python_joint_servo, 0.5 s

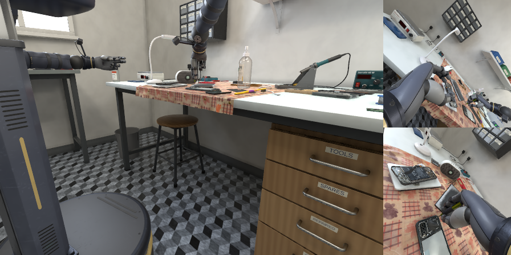R joints 85 45 -122 95 26 -19 68, 586 -169 819, 15 8 -99, 82 55 17, 4, tips 15 36 124, 24 58 126, 6 53 125, -10 41 63, -21 40 57. L joints -17 27 7 103 120 -36 -3, 471 229 904, 29 -96 0, -96 -29 0, 35, tips 15 -22 124, 24 -72 125, 6 -72 125, -10 -40 66, -22 -39 59. Torso joints 703. Base. Camera -283 -670 856, 82 49 -29, 52 -86 0
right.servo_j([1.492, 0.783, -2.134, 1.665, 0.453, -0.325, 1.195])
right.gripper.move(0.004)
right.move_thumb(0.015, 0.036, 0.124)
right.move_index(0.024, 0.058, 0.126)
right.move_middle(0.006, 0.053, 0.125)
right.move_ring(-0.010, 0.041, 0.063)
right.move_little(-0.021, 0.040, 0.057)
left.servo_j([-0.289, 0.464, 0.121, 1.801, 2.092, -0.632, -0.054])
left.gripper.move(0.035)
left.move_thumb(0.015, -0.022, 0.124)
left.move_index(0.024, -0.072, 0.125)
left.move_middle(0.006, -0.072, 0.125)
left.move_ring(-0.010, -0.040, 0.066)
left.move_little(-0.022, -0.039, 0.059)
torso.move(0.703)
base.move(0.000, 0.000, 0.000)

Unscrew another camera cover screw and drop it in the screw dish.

right.servo_j([1.487, 0.781, -2.135, 1.659, 0.453, -0.322, 1.195])
right.gripper.move(0.000)
right.move_thumb(0.016, 0.043, 0.122)
right.move_index(0.023, 0.052, 0.124)
right.move_middle(0.006, 0.051, 0.124)
right.move_ring(-0.010, 0.042, 0.058)
right.move_little(-0.021, 0.041, 0.053)
left.servo_j([-0.288, 0.465, 0.120, 1.800, 2.091, -0.631, -0.052])
left.move_thumb(0.016, -0.022, 0.124)
left.move_index(0.024, -0.071, 0.125)
left.move_little(-0.021, -0.039, 0.059)
base.move(0.000, 0.000, 0.001)
